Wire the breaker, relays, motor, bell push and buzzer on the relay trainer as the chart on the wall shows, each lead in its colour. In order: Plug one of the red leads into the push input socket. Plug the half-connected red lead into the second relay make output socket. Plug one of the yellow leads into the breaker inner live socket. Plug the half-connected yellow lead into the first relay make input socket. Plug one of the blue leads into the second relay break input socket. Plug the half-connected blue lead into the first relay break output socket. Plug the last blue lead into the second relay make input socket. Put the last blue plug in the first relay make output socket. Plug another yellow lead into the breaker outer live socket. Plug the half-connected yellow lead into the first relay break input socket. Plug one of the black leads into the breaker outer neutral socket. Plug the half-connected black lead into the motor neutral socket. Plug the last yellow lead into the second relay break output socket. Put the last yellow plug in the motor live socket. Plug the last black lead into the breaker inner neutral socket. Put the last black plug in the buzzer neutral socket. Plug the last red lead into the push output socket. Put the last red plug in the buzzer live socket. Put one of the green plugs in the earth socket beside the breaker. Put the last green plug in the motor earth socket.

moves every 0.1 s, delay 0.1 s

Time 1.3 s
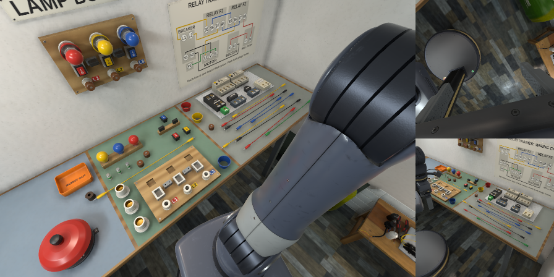C551 R606605331500600500592500539110e536528283 E477551

B526438483
B527436483
B528435482
R500500500 B528435482
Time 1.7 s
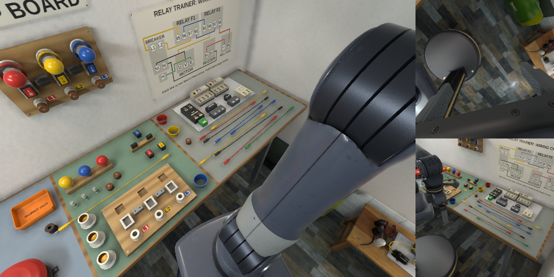C551 R606605331500600500592500539110e535528282 E477551

B528434482
B527435482
B526437483
B526439483
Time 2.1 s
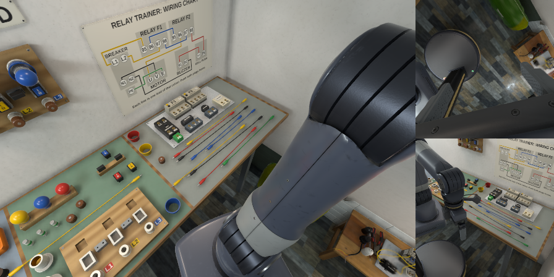C551 R606605331500600500592501539110e535528282 E477551

B525441484
B523444485
B522448486
B520453487
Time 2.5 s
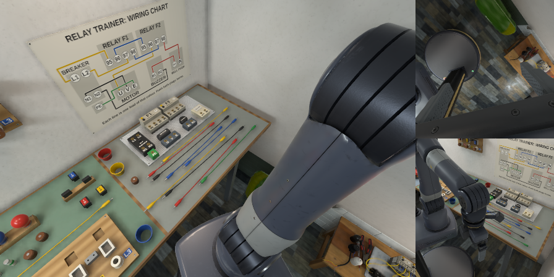C551 R606605331500600500592501539110e536528283 E477551

B518458488
B516463490
B514469492
B511475493
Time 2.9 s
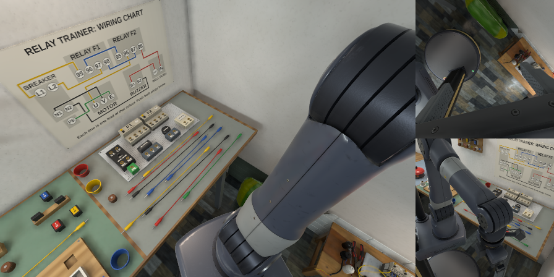C551 R606605331500600499592501539110e537528284 E477551

B508481495
B505488497
B502494498
hold
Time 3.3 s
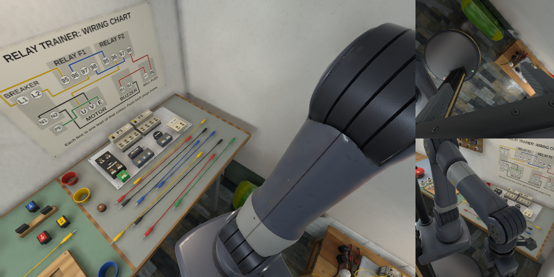C551 R606605331500600499592501539110e538528285 E477551

hold
hold
hold
E504500
E523501
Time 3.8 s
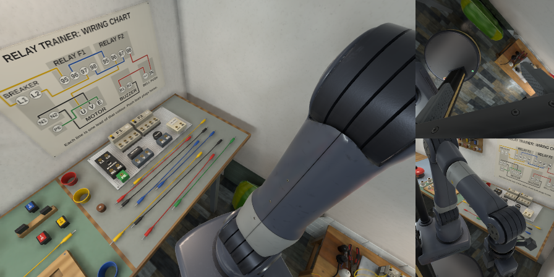C551 R607605331500600500592500539110e538528285 E477551

E553501
E587502
E611503
E619503
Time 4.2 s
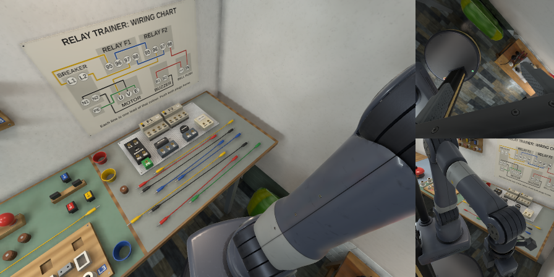C551 R623605309500600500598500521110e547528277 E488551

E610503
E584502
hold
hold
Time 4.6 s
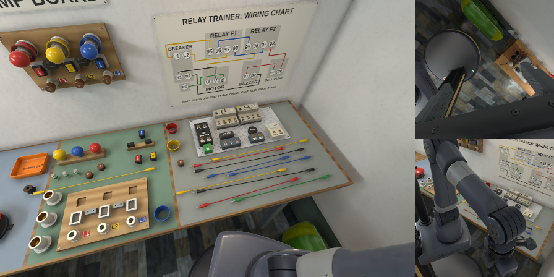C552 R645604239499600500596500471110e563527248 E517552

hold
hold
hold
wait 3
R500504500e500504500
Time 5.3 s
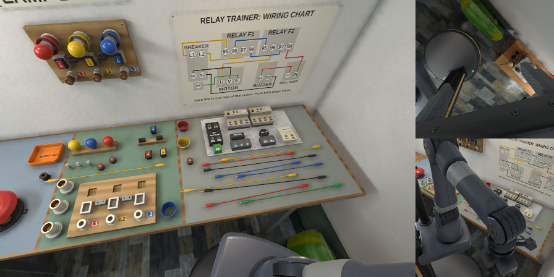C552 R645604233499600500594500466110e564527245 E520552

R500509500e500510500
R499515500e500515500
R499519501e500518500
R500524501e501520500
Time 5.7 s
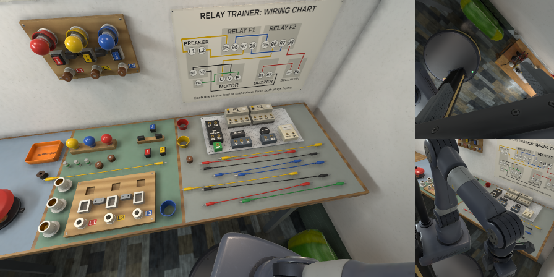C552 R645605233499600500594501466110e564526245 E520552

R500525500e501521500
R500522500e500521500
R500520500e500521500
R500519500e500521500
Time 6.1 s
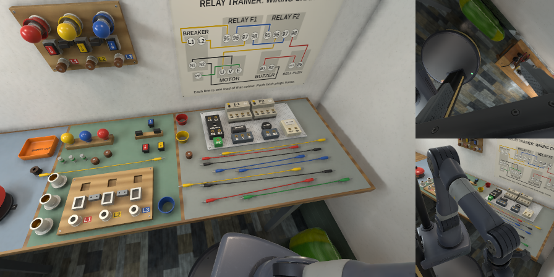C552 R645606233499600500594500466110e564526245 E520552

R500520500e500521500
R499520500e500520500
R499520501e500520500
R500519501e500520500
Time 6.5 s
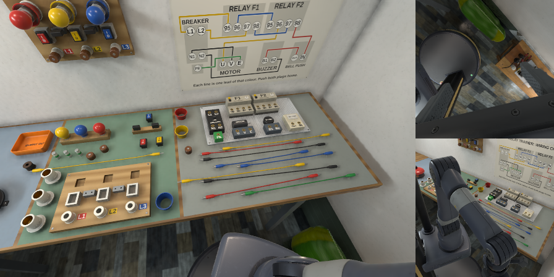C552 R645606233499600500594501466110e564526245 E520552

R500519500e500520500
R500520500e500520500
R500519500e500520500
R500519500e500520500
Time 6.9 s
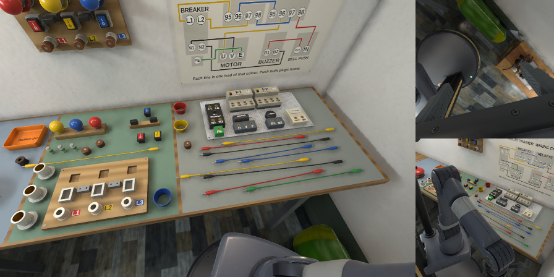C552 R645606233499600500594500466110e564526245 E520552

R499520500e500520500
R499520500e500520500
R500519500e500520500
R500516500e499520500
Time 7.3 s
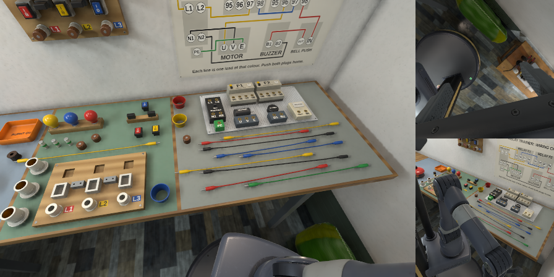C552 R645606233499600500594501466110e564526245 E520552

R500511501e499517500
R500505501e499509500
hold
hold
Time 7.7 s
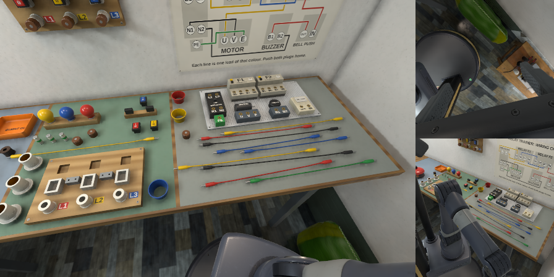C552 R645604233499600500594500466110e564527245 E520552

R497501506499497500460
R494502513498494501460
R489503524495489501460
R484504535493485501460
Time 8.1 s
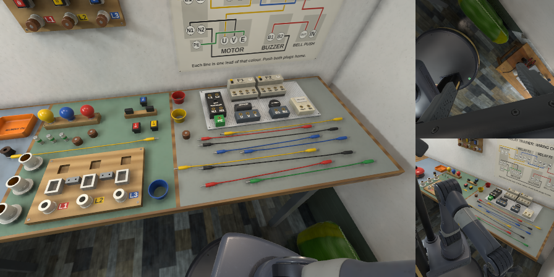C552 R644605235499600498596500470098e563527246 E520552

R481504544492481501461
R479505550491478501500
R478506552491477501500
R477505552491477500500
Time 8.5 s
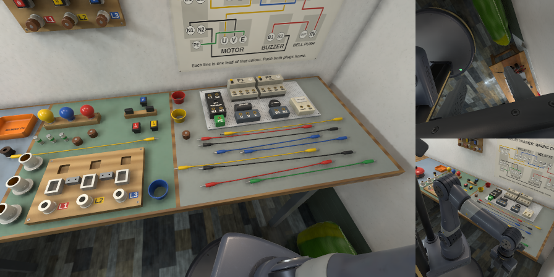C552 R635607257501599484600500503057e556526249 E520552

R478505552491477498500
R478506552491477498500
R477506553491477497500
R477506553492477496500
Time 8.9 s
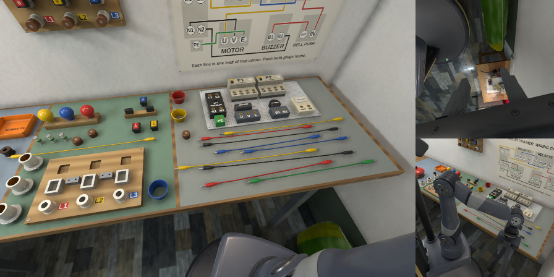C552 R625609279511595471593500538050e552526252 E520552

R478506553493477496500
R479506553493477495500
R478506554493477494500
R478506553494477493500
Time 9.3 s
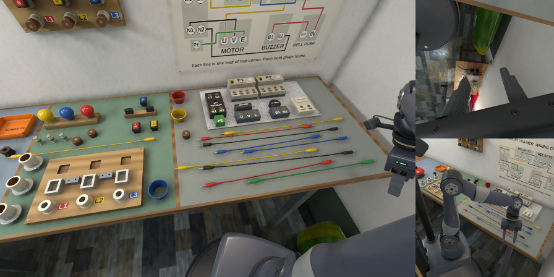C552 R615612303530589467574500568050e553526257 E520552

R478506553495477493500
R477506553495477493500
R477506553496476492500
R478506554497476491500
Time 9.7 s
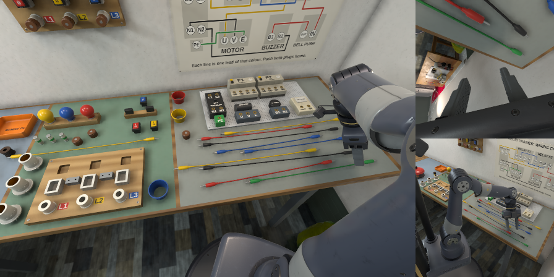C552 R605614326551582473546501589050e552528268 E520552

R478506553497477491500
R478507553498477491500
R478508552499477491500
R479508549500478491500
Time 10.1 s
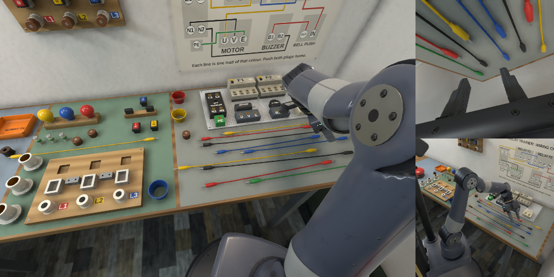C552 R595617350568573492511501599050e549532280 E520552

R482509541501482492500
R487510531501486494500
R493508518501491497500
R497505508501496499500
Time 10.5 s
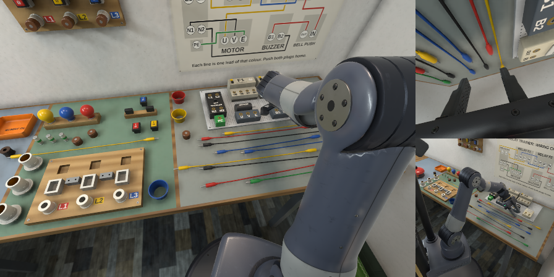C552 R588621365575565508488501599050e544536290 E520552

R500502503
hold
hold
hold
hold
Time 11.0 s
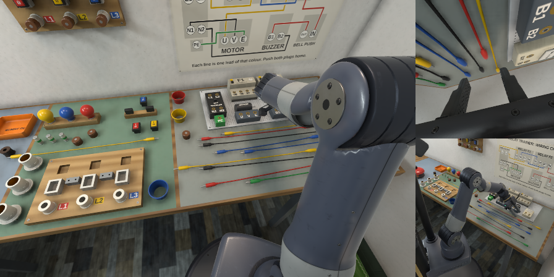C552 R587622368576564512485500599050e544537291 E520552

hold
R501499498
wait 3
R502502500500500500466
R504505501
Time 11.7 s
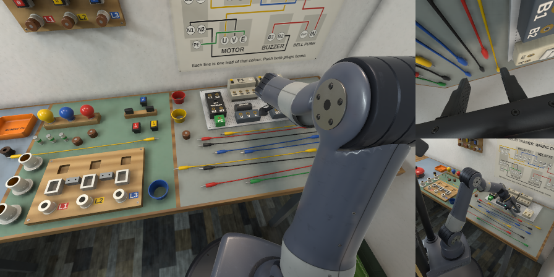C552 R587622368576564512485500599050e544536291 E520552

R508510502
R510513504
R511515504
R511516504
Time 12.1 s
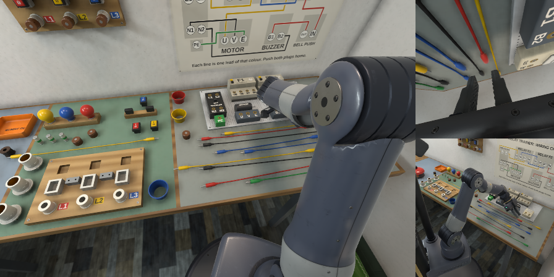C552 R589626368576564512485500599024e545538294 E520552

R509515503
R507513501
R505510500
R503508500
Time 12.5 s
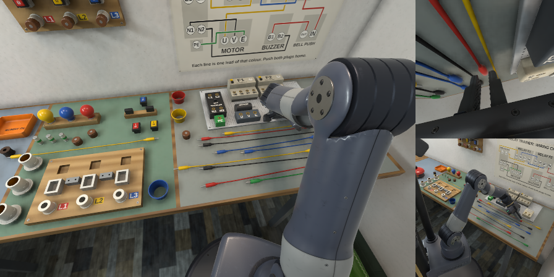C552 R594633370576564512485500599016e547541299 E520552

R501504500
hold
hold
R501502499500500500485
hold
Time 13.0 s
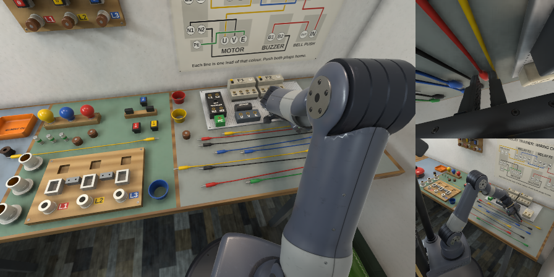C552 R594635371576564512485500599015e547542300 E520552

hold
hold
hold
hold
hold
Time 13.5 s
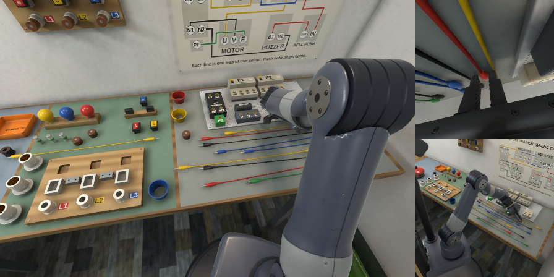C552 R594635371576564512485499599013e547542300 E520552

hold
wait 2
R500498497
R500494497499501501500
R502488497499502502500
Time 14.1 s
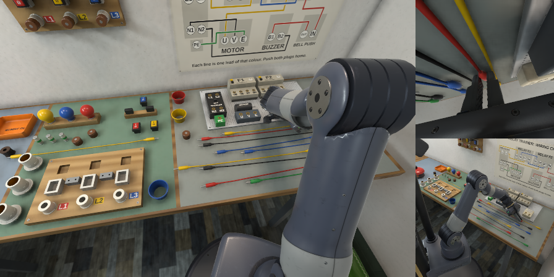C552 R594635371576564512485499599010e547542299 E520552

R506483497499504504500
R513482496499508507500
R520484495500511510500
R528487493500514513500
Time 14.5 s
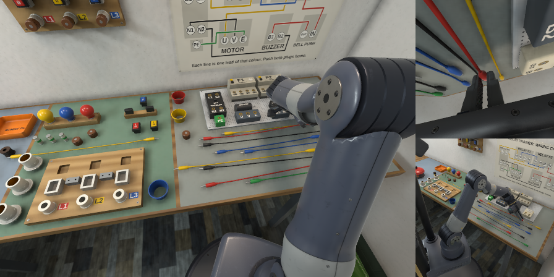C552 R597629370572569506492500600010e549540297 E520552

R533490492501517515500
R535492492502519516500
R535493492503518516500
R535493492504518515500
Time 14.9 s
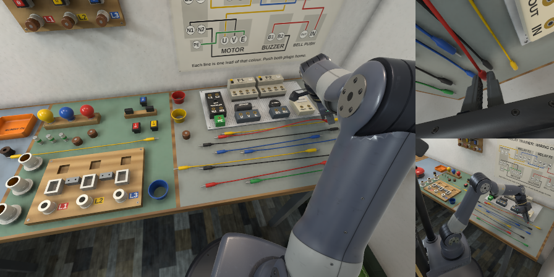C552 R610624367555583491517500599010e558541297 E520552

R533493492505518515500
R528493494506518515500
R521493497507518514500
R510494502508519514500
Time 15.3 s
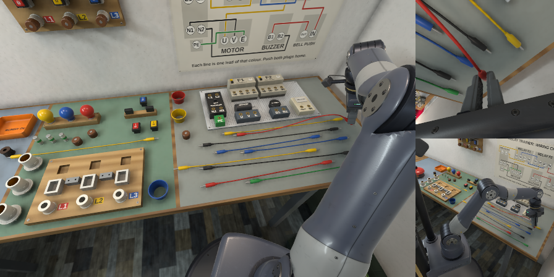C552 R623622364533593486540500592010e570545299 E520552

R500494507510519514500
R490494512511518513500
R483495514511518512500
R480495515512518511500
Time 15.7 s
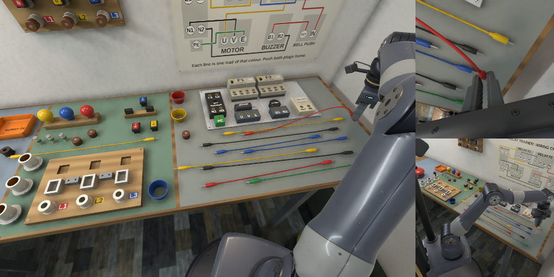C552 R625619367507600494567500575010e577549299 E520552

R480494515513518511500
R480494516514519510500
R480495516515519509500
R480495515515518507500
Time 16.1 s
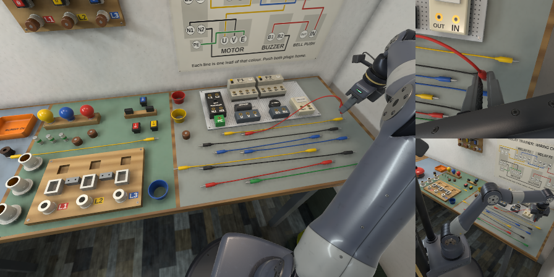C552 R617617373493599511583500556010e576546296 E520552

R480494516516518506500
R480494516516518505500
R481494516516518505500
R482495515516517503500
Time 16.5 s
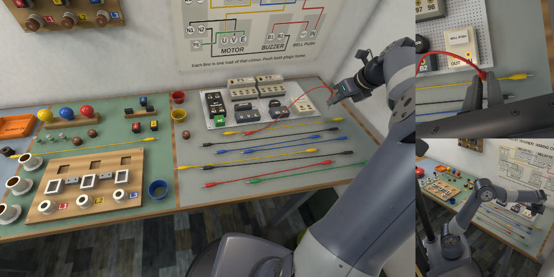C552 R607615382490591539596499527010e570540289 E520552

R483497514515516502500
R486501512512513501500
R491505509509509500500
R495508505505505500500
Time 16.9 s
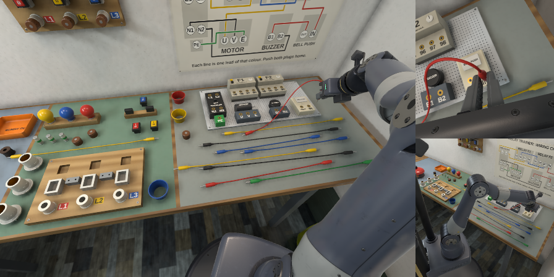C552 R600614388498581559600500503010e564535284 E520552

R498509502502502500500
R499508501
R500505500
R500502499
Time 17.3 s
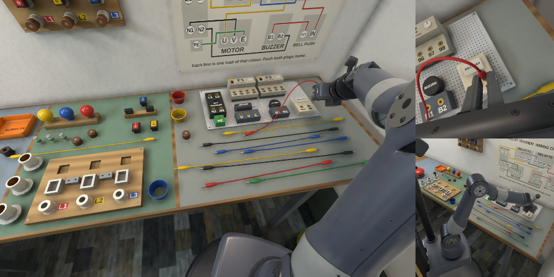C552 R599618390502578563600500498010e564536285 E520552

hold
hold
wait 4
R499499500
hold
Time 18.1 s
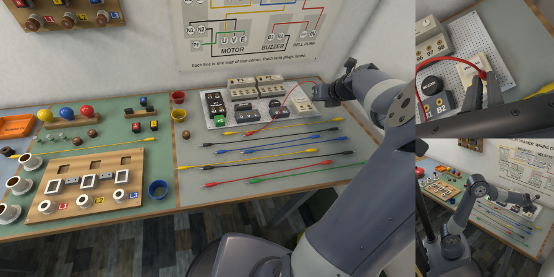C552 R599619390501578563600500498010e564536285 E520552

hold
hold
R499503500503500500500
R498506501505500500500
R499507501504501500500
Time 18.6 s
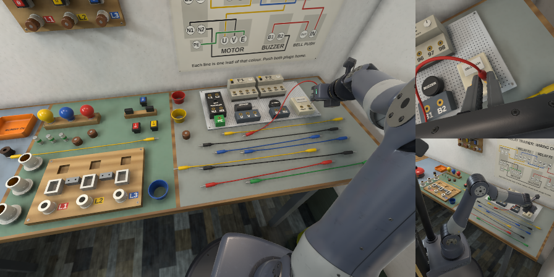C552 R598619390501577564600500498010e564536285 E520552

R500505500
R500504499
R500504499
R500504499
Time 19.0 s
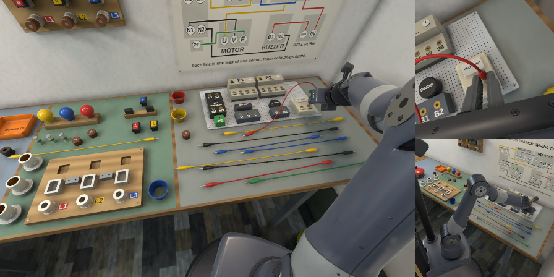C552 R598622391502574567600500497010e564536286 E520552

R500503499
hold
hold
R500506499
